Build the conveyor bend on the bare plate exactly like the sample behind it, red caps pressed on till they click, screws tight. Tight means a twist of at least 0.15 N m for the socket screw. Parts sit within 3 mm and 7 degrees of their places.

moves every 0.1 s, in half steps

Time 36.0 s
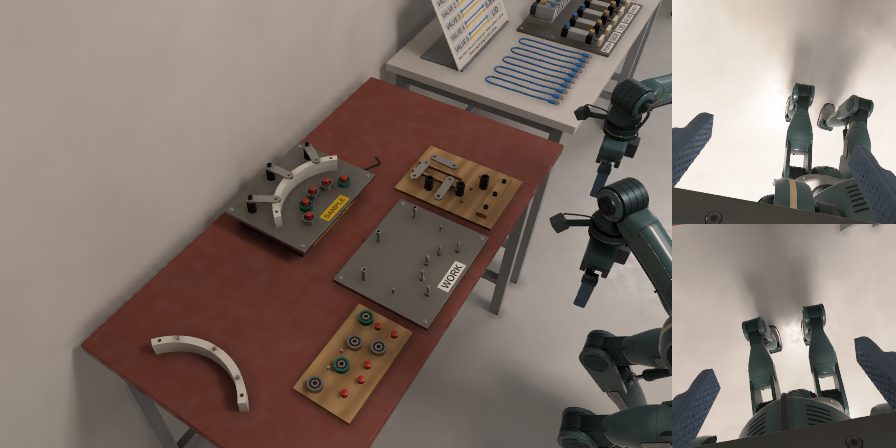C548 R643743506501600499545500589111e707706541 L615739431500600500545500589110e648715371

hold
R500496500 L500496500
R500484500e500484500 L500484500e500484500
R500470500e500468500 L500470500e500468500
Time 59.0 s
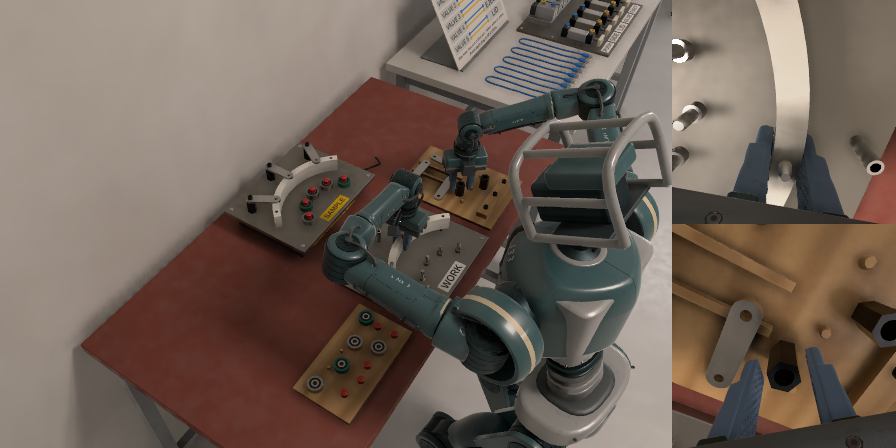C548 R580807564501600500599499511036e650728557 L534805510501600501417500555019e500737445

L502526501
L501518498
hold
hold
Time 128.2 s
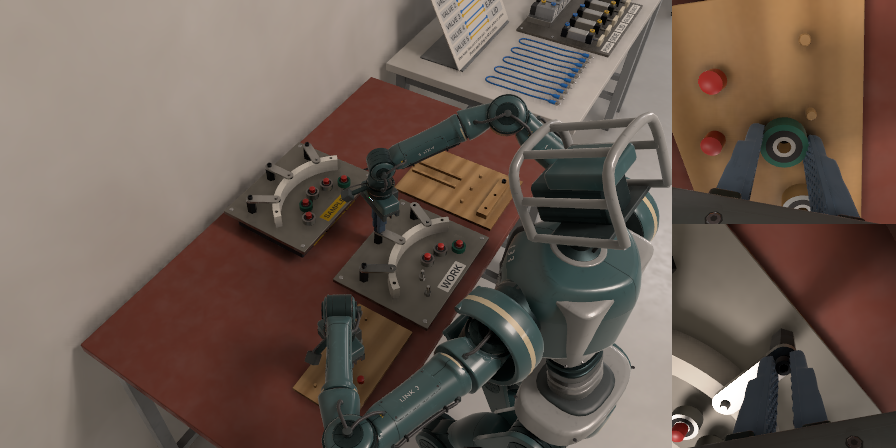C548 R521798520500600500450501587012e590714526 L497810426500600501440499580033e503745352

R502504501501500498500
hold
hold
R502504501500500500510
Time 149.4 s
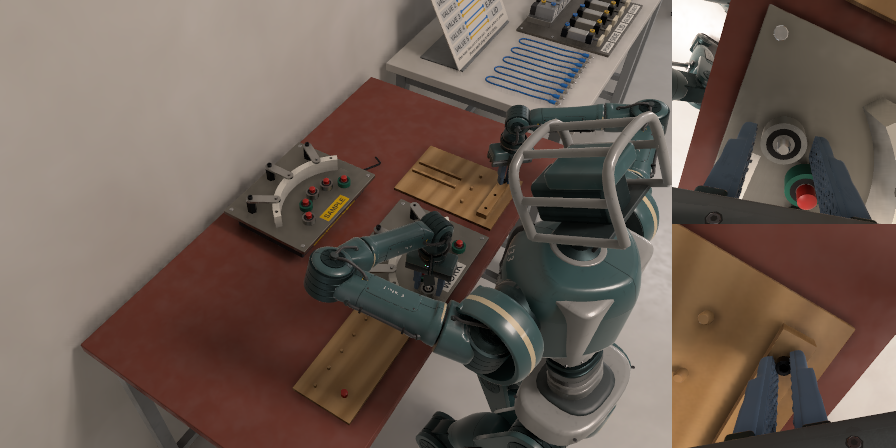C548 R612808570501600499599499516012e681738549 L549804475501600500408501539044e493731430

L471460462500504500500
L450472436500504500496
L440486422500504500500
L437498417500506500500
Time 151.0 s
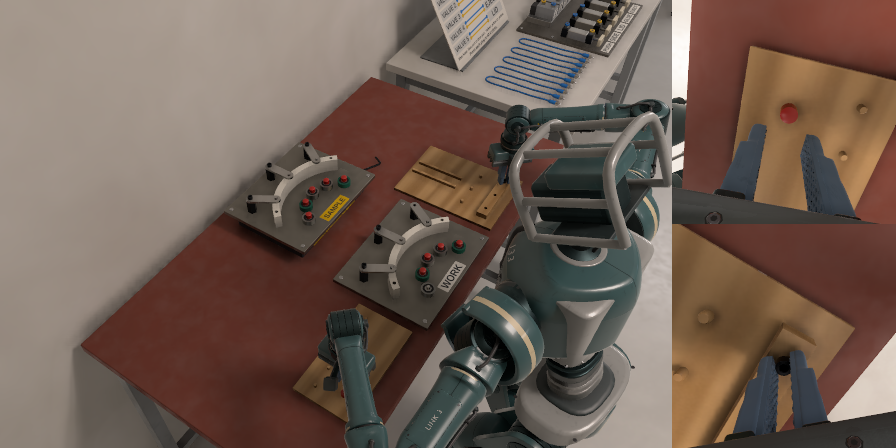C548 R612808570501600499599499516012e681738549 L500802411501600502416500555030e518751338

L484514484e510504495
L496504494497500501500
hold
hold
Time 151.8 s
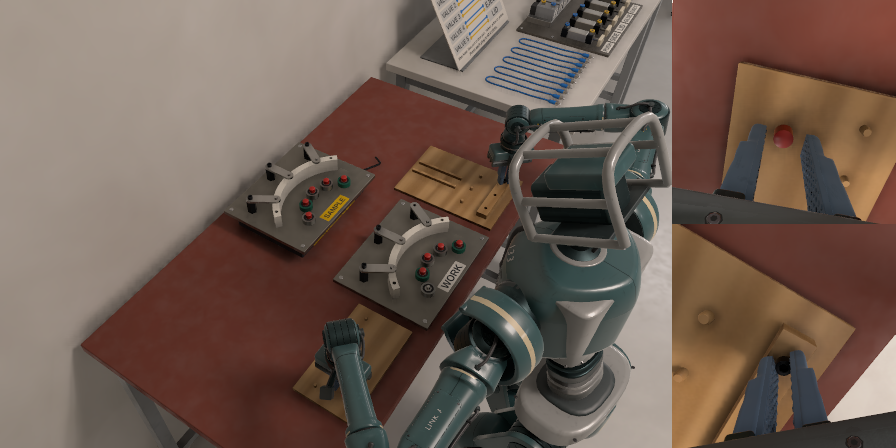C548 R612808570501600499599499516012e681738549 L499809409501600500416500555030e519751337

L500514500
hold
hold
L500500500500500500470
hold
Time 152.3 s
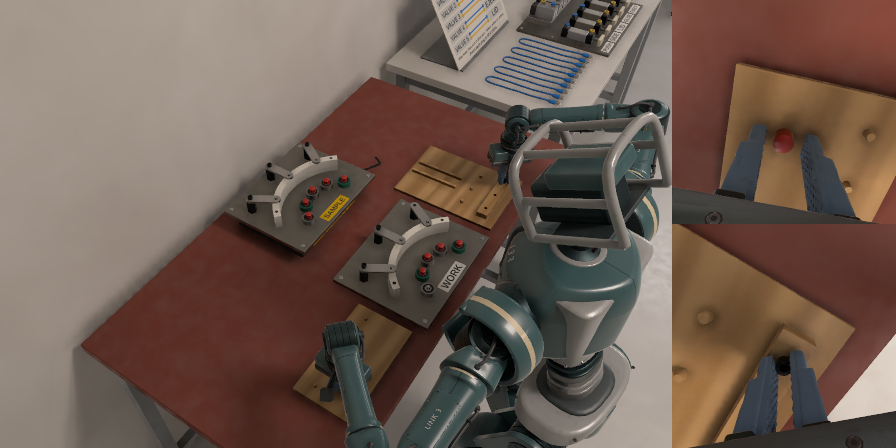C548 R612808570501600499599499516012e681738549 L498810409500600500416500555025e519751337

hold
hold
hold
hold
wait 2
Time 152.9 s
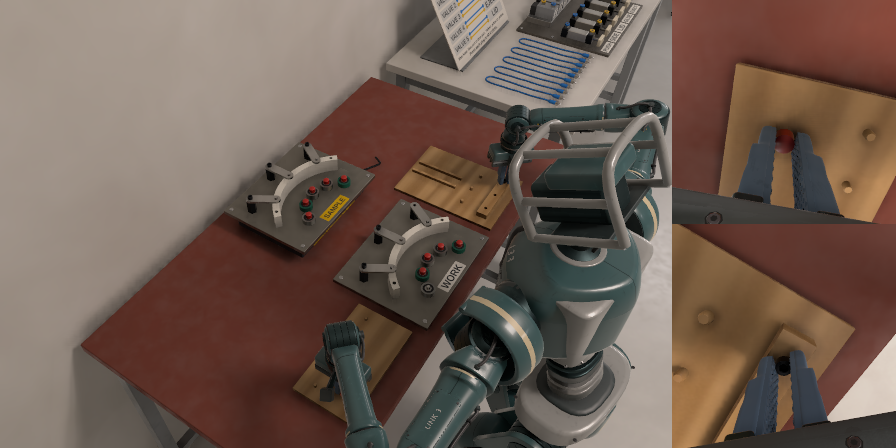C548 R612808570501600499599499516012e681738549 L498810409500600500416500555015e519751337

L503476503
L511456512
L528454537
L546464562
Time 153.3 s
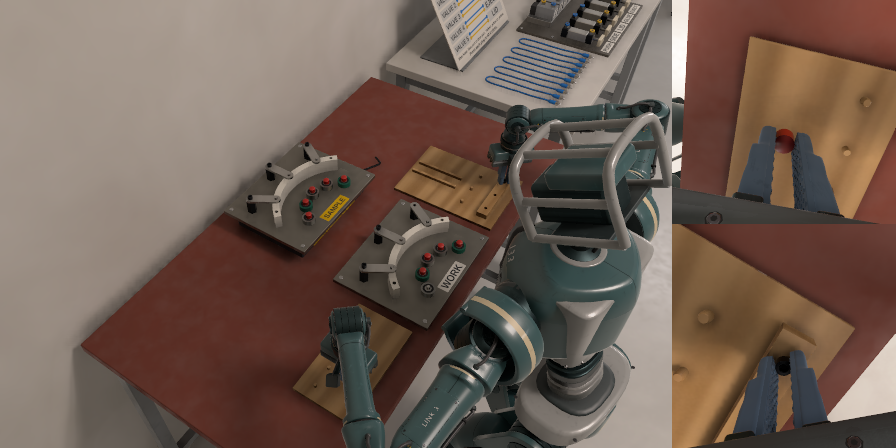C548 R612808570501600499599499516012e681738549 L503802415500600500416500555015e516750340

L558476579
L563486583
L563490583e427452598
L563492581
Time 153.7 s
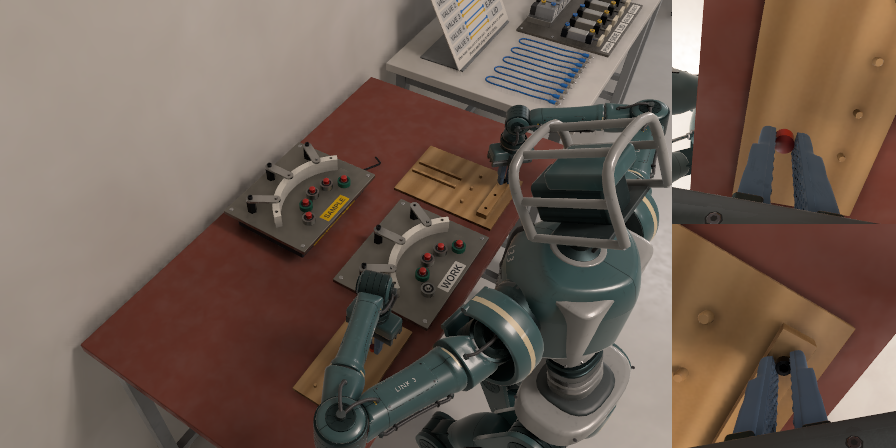C548 R612808570501600499599499516012e681738549 L516798433500600500416500555015e499741358

L563490583502500501500
L565492583
L563492583
L563490583e484462634
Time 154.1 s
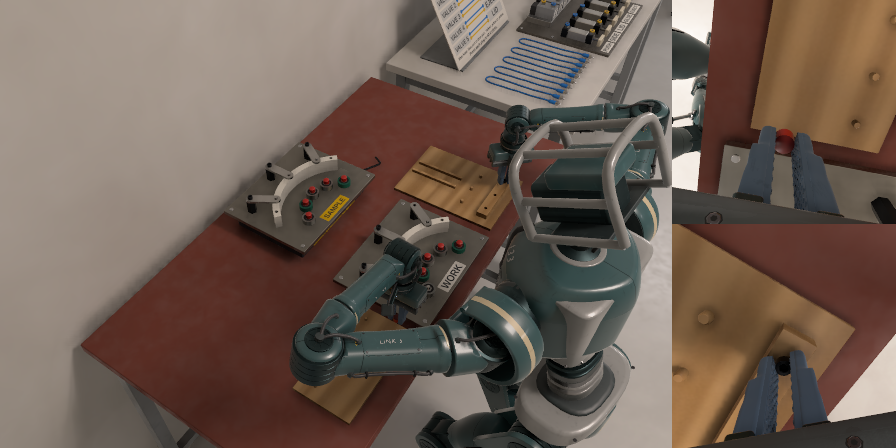C548 R612808570501600499599499516012e681738549 L530796451500600499416500555015e488731387

L564490585e499462635
L562490585e511472628
L563492583e520482621
L558496577e527488608
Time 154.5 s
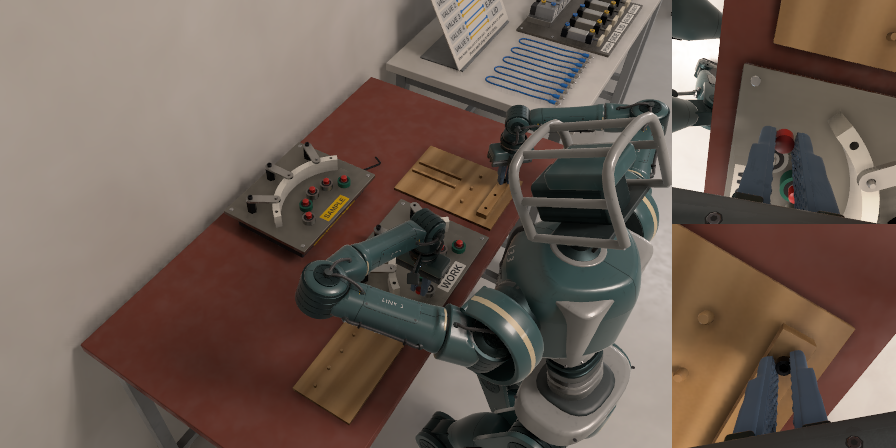C548 R612808570501600499599499516012e681738549 L544794469500600499416500555015e490724416

L545506560
L529514539
L513512519
hold
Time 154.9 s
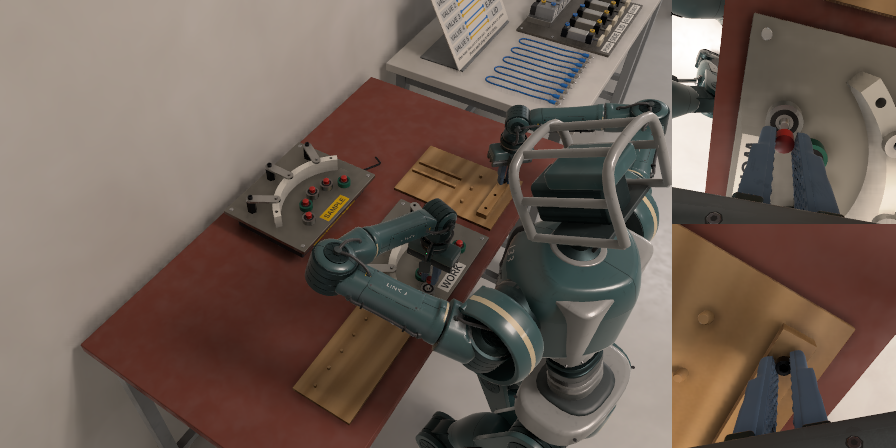C548 R612808570501600499599499516012e681738549 L549796476500600500416500555015e494724429

hold
hold
L498516499
L499530497
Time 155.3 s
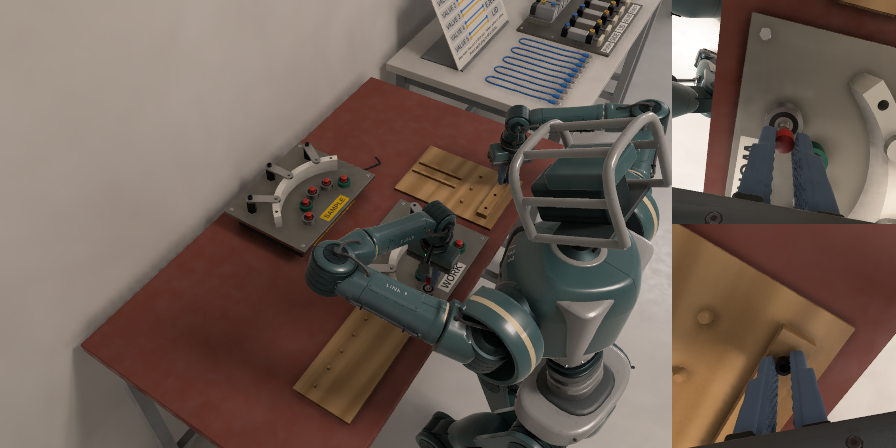C548 R612808570501600499599499516012e681738549 L549799476500600500416500555015e494725429

L501526498
L500516500
L500512500
L500512500
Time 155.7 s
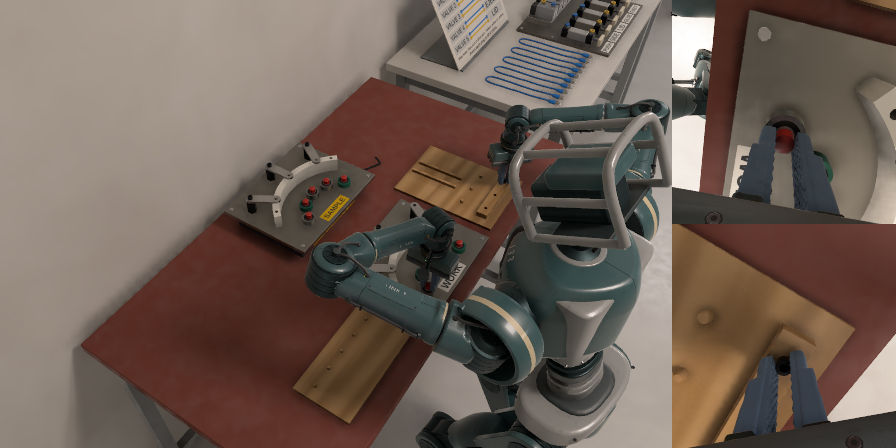C548 R612808570501600499599499516012e681738549 L549802476500600500416500555015e493728430

L500512500
L500512500
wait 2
L500506500
L500500500
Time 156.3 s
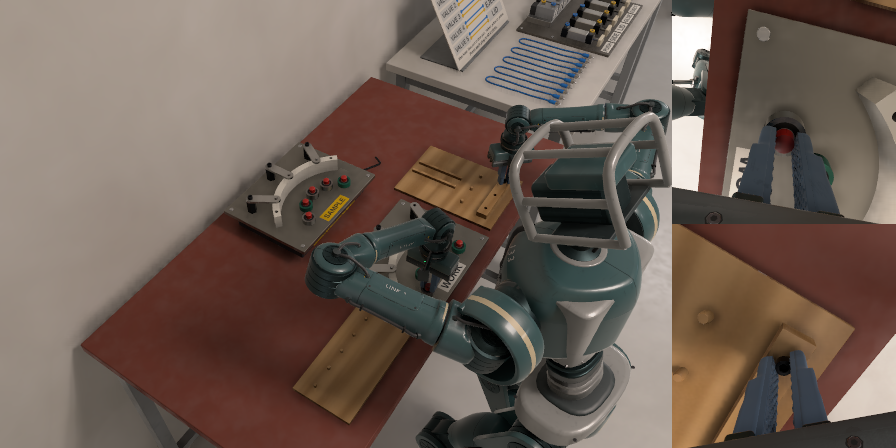C548 R612808570501600499599499516012e681738549 L549803476500600500416500555015e493728430

L500498500
L500496500
hold
L500494500
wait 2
L500494500500500500510
L500494500500500500509
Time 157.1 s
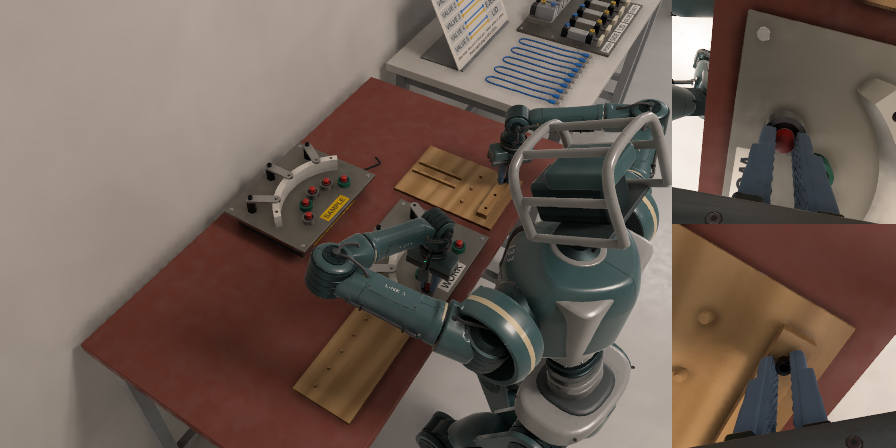C548 R612808570501600499599499516012e681738549 L549803476501600500416501555015e493728430

hold
hold
R498488499500498500500 L497490501498498499500
R495466496500496500500 L496466501500492500500
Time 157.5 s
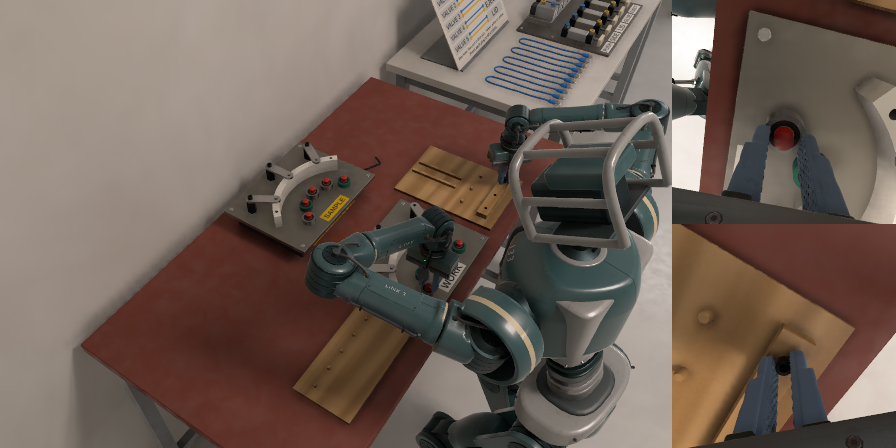C548 R612808570501600499599499516012e682737549 L549802476501600500416501554024e493728429

R475454487500486500500 L488454504500468500500e500468481
R441456474500468500500e454466518 L474462508500436500500
R417466465500454500500 L462476512500414500500
R408478460500448500500 L458488513500406500500
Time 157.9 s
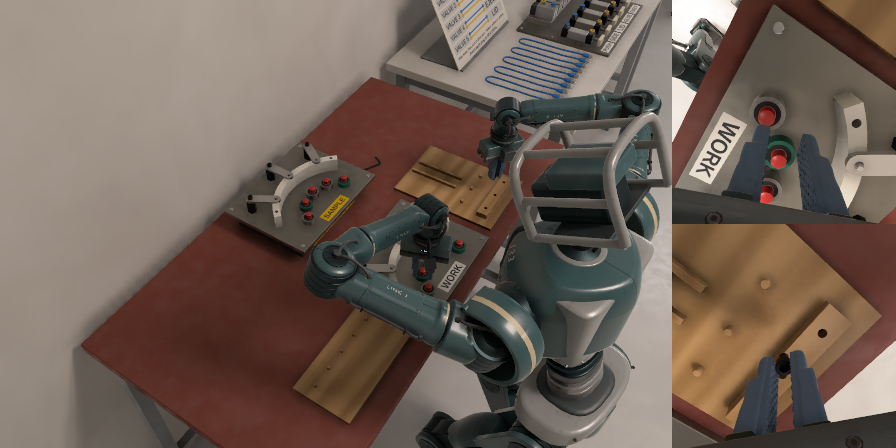C548 R601798566501600499593499538012e673732552 L544793478501600500401501515024e493722425

R405486457500446500500 L458494513500404500500
R407488458500448500500 L460494512500404500500e498488480
R405488457500446500500e406476510 L458494513500402500497e499486483
R405488457500446500500e406478504 L458496513502404501500e499490485
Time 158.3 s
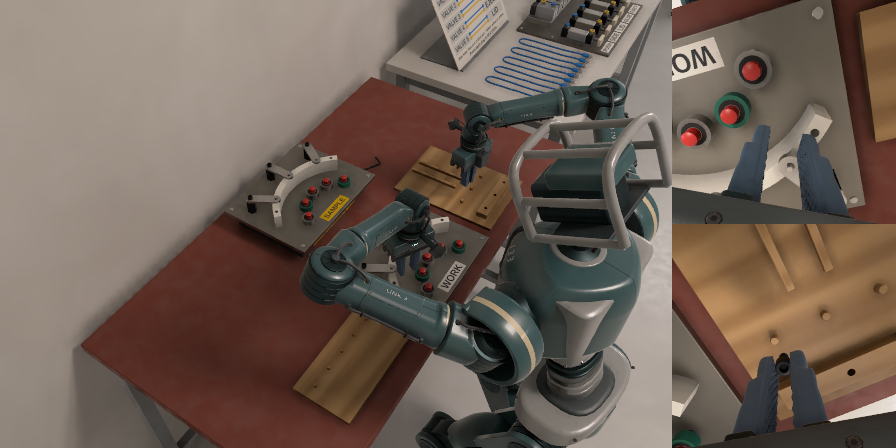C548 R582795557502600500573499568012e652726556 L536792480502600500412501452024e492720420

R407488458499448502500e406484498 L460496512502406501500e498492487
R407488458499448502500 L460494512500406500500e501490490
R408488460499448502500 L459494514500406500500e503490492
R408490460500448500500 L458496513500404500500e503490492
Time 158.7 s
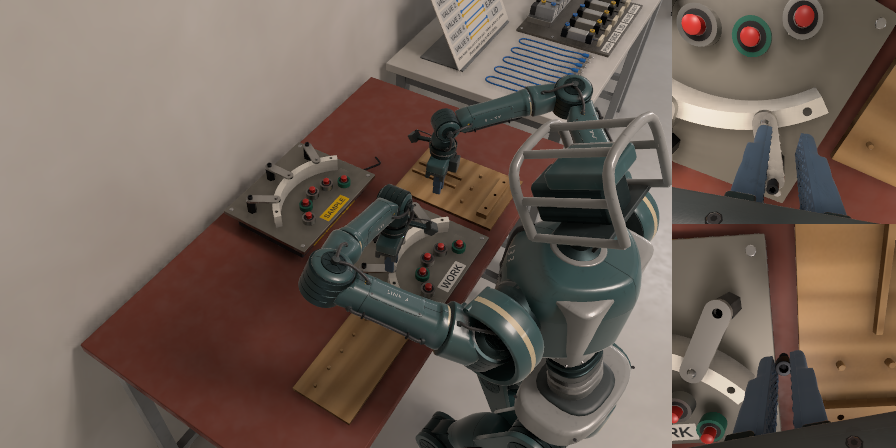C548 R559792547501600499536500593012e631724555 L525791483502600501475501403021e492718418

R422498467500458500500 L458496513500404500500
R447508476499470502500 L459494514499404502500
R472512488499484502500 L459494514499404502500
R491506497 L462496512500404500500
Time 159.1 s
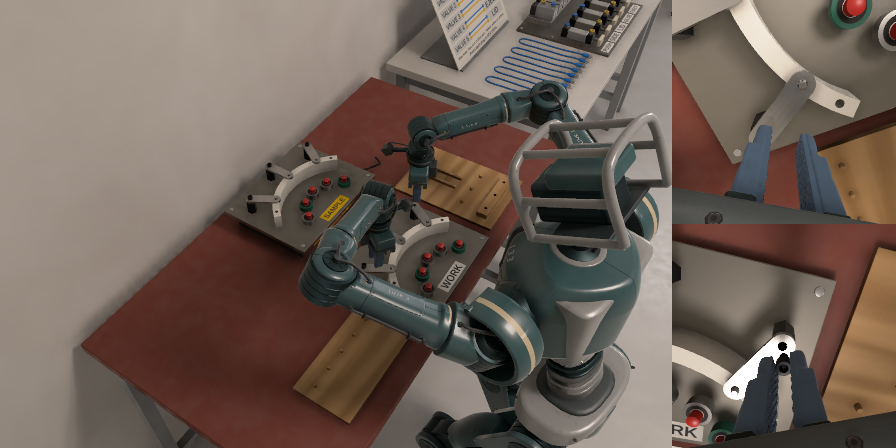C548 R546793542502600499512500599012e619725552 L516790486501600501546501411021e493716417

L465504509500416500500
R500500500 L474514508500440500500
L485514506500464500500
R500500500500498500500 L493508502
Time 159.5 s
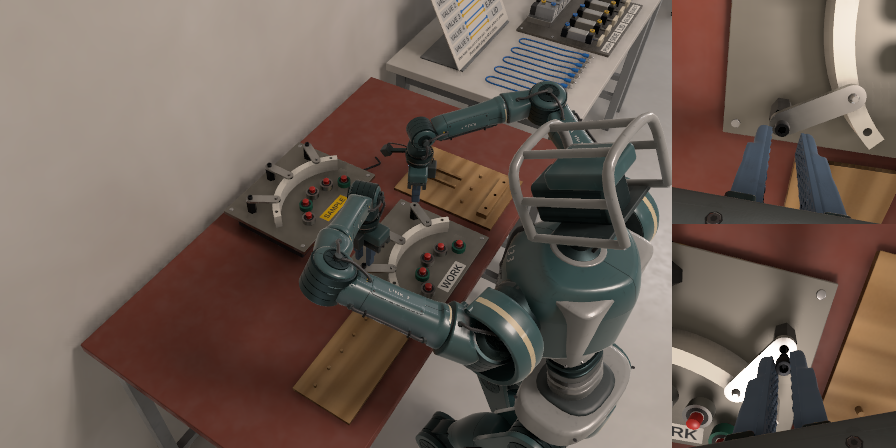C548 R546793542501600499512500599012e619725552 L510792488501600501582500443021e493717417

R500500500
L500500500500500500500e503494503
hold
hold
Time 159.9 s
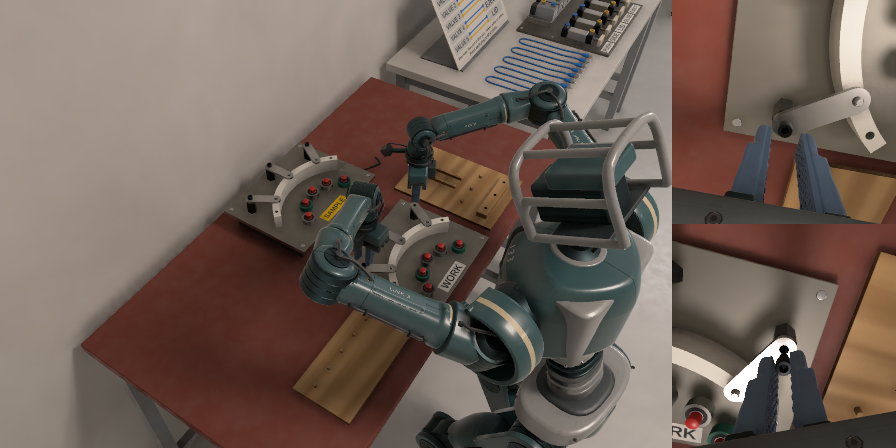C548 R546793542501600499511500599012e619725552 L510792488501600501583500444021e493716418

hold
R500510500 L501512498
R502520501 L503522499
R502520501 L500526500
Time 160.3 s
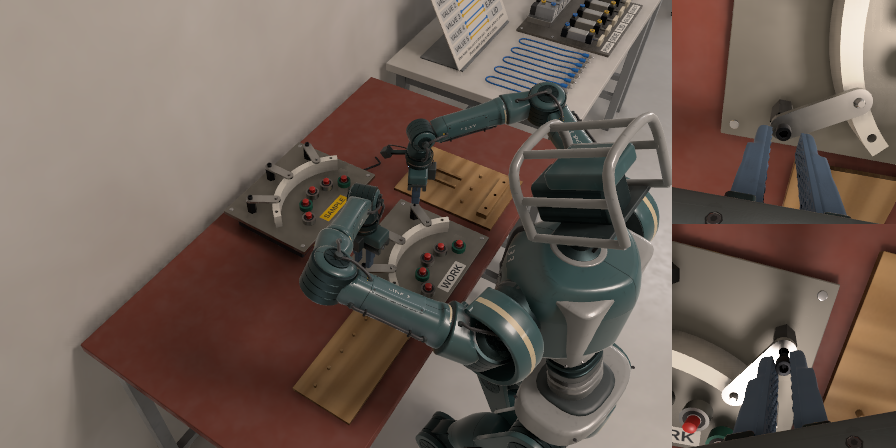C548 R546795542501600499511500599012e618726552 L510794488501600501583500444021e493717418

R500514500 L499522502
R500512500 L500514500
R500514500
R500510500
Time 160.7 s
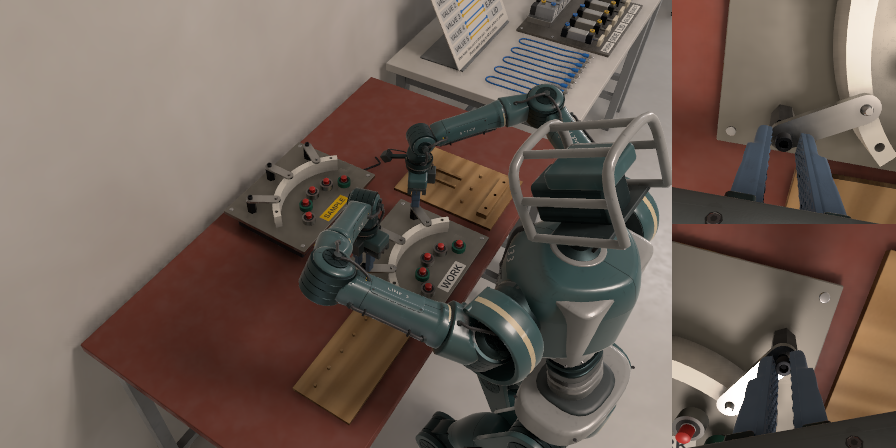C548 R546798542501600499511500599012e618728552 L510797488501600501583500444021e493718419

R500504500 L500500500
L500500500500500500479
hold
hold
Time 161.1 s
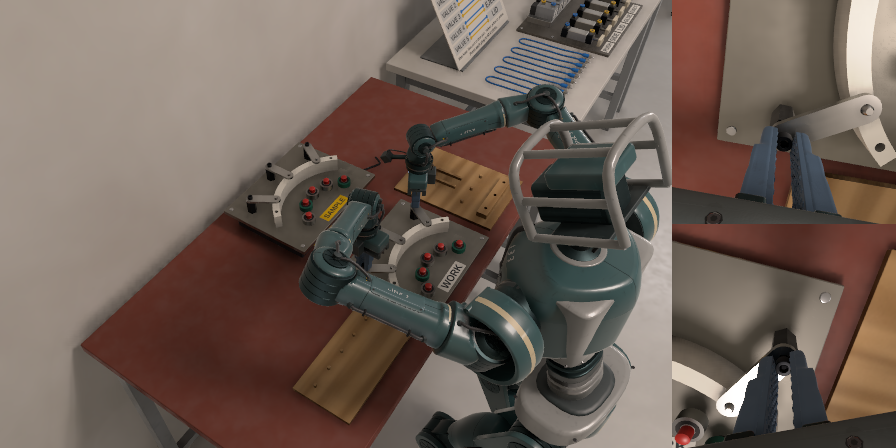C548 R546798542501600499511500599012e618728552 L510797488501600501583500444013e493718419

hold
hold
hold
R500504500500546500500 L500500500500546500500
R500504500500592500500e495490496 L500500500500592500500
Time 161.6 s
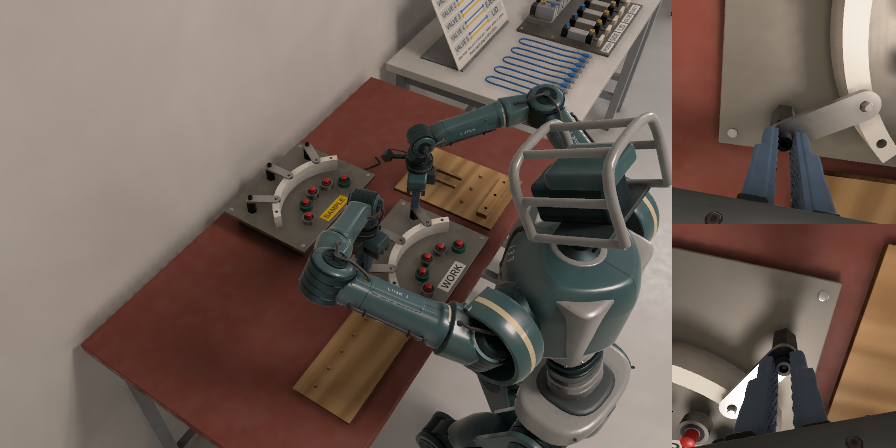C548 R546798542501600499525500597012e618728552 L510797488501600501574500433012e492719419

R500504500500608500500 L502500501500608500500
R500504500500608500500 L502500501500608500500
R500504500501608498500e494486494 L502500501500608500500
R500504500501610498500 L502500501500608500500
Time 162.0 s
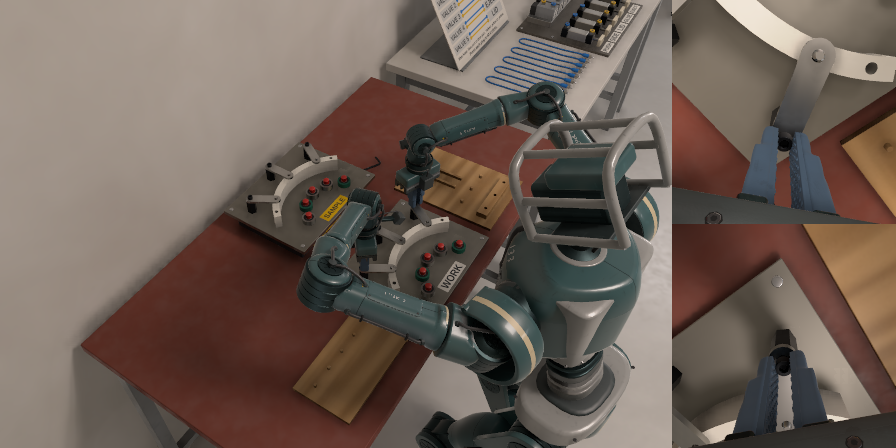C548 R546798542501600500587499549012e617725551 L510797488501600501502501400012e491723418

R500504500500610500500 L502500501498608499500e497510501
R500504500500610500500 L502500501498610499500
R500504500500610500500e494482492 L502500501500610500500
R499504502500610500500 L502500501501608498500
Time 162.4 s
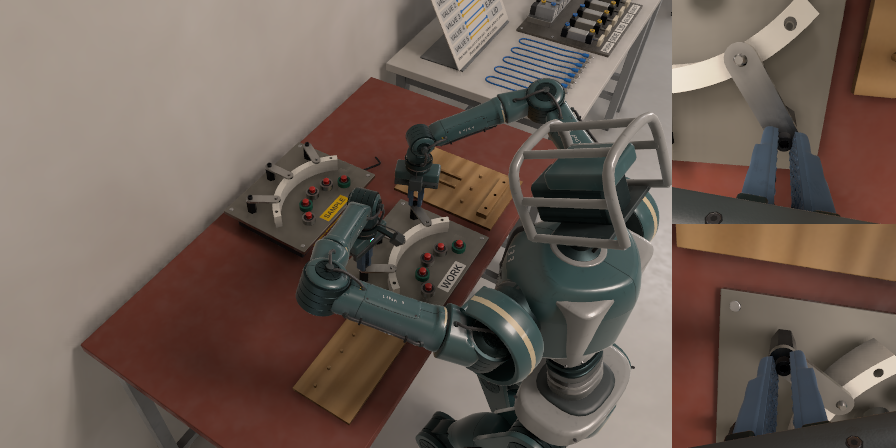C548 R546799542501600499595498469012e617722550 L510797488500600501428501431012e490725418

R499504502500610500500 L502500501500608500500e498508499
R499504502502610501500 L502500501500610500500
R499504502503608499500 L502500501501608498500
R499504502501608498500e491480489 L502500501499608497500
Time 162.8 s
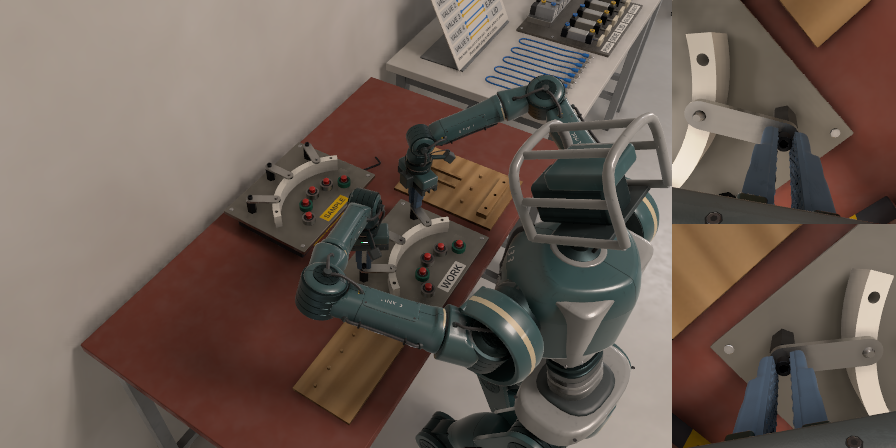C548 R546799542502600500542499409012e616718548 L510798488500600501400500506012e490728417

R501504503500610500500 L502500501498608499500
R501504503502612501500e498492495 L502500501500610500500
R501504503502610501500 L500500500501610498500e499504497
R501504503500610500500e498498499 L500500500500610500500
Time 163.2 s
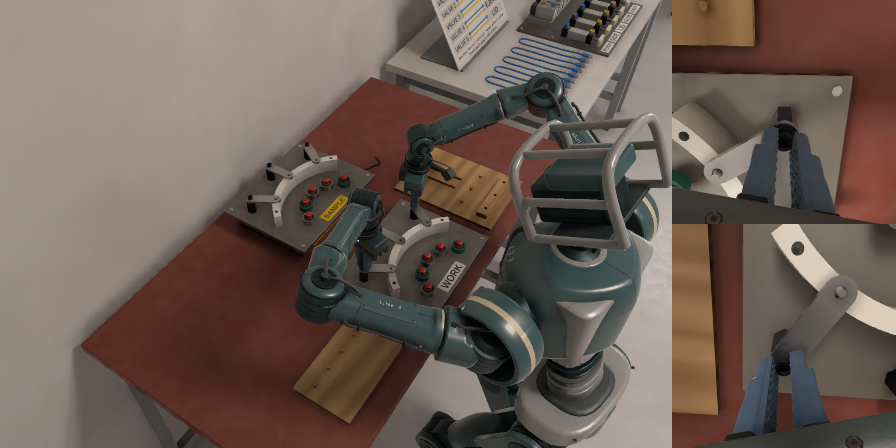C548 R546799542501600500463500407012e615715546 L510798488501600501437500577012e489729417

R501504503500610500500e501508504 L500500500500608500500
R501504503501610498500 L500500500498608499500
R502504501501608498500e498500499 L500500500500608500500
R502504501502610501500 L500500500500608500500
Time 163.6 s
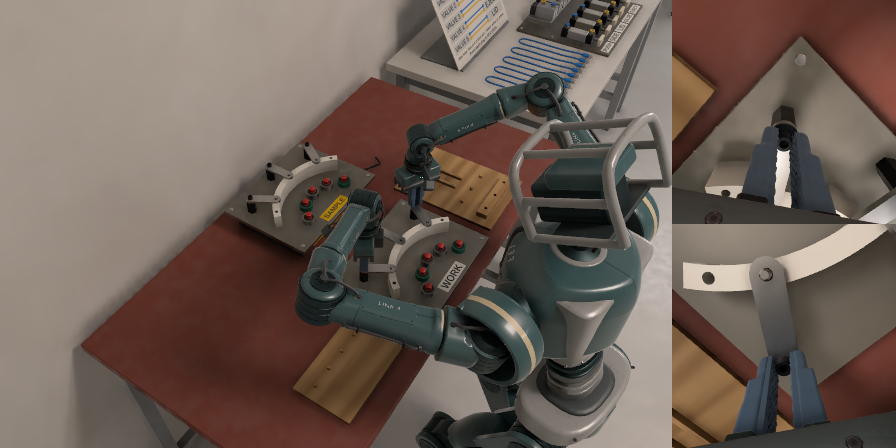C548 R546799542501600499407501464012e615715546 L510798488501600501514499599012e489731417

R502504501500610500500e498500499 L502500501500608500500
R502504501501610498500e501508503 L502500501500610500500
R502504501501608498500 L502500501498608499500
R502504501500608500500 L502500501498608499500
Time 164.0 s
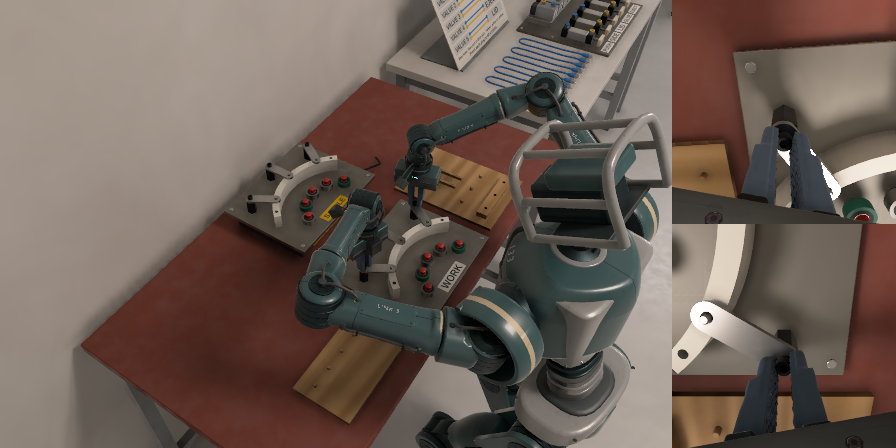C548 R546799542501600500406501535012e615715546 L510798488501600501576499565012e488733416

R502504501500608500500 L501500503500608500500e501502504
R502504501500602500500 L501500503500602500500
R502504501500564500500 L501500503500564500500
R502504501501524498510 L502500501500522500510
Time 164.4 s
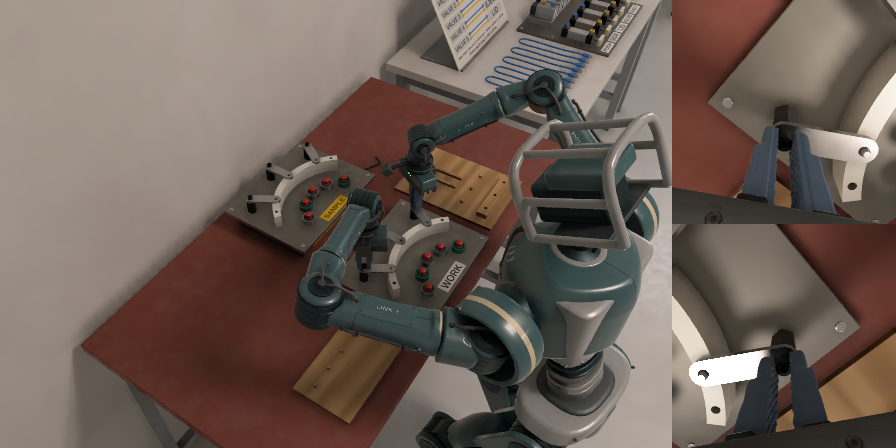C548 R546799542501600500457501590012e614711544 L510798488501600500600499492012e488734417

R502504501501504498508 L502500501500504500508
hold
hold
R500500500500492500500 L499500502500490500500
